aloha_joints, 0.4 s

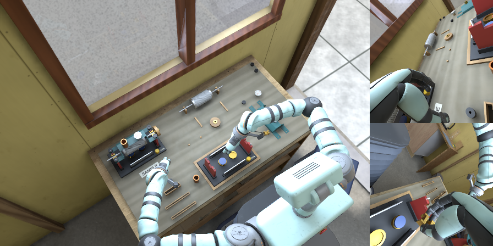R joints 72 45 -60 112 108 -75 -10, 408 -8 200, 19 -1 -98, -24 97 -6, 12, tips 13 28 104, 19 52 105, 5 52 105. L joints 68 81 -79 105 99 -37 8, 502 278 138, 1 0 -100, -76 65 -1, 54, tips 13 -6 104, 20 -72 105, 5 -72 105. Torso joints 278. Base. Camera 45 435 1609, 37 -22 -90, -55 -83 -3
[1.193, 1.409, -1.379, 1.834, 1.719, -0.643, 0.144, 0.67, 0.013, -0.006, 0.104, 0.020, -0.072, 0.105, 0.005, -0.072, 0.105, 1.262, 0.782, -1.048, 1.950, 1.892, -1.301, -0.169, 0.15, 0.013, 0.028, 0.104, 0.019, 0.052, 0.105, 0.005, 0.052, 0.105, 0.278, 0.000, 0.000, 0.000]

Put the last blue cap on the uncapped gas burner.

[0.973, 1.346, -1.234, 1.493, 2.269, -0.761, -0.673, 0.67, 0.013, -0.005, 0.105, 0.020, -0.072, 0.105, 0.005, -0.073, 0.105, 1.288, 0.557, -1.113, 1.909, 1.478, -1.247, 0.266, 0.00, 0.014, 0.034, 0.102, 0.020, 0.050, 0.104, 0.005, 0.049, 0.104, 0.277, 0.000, 0.000, 0.000]
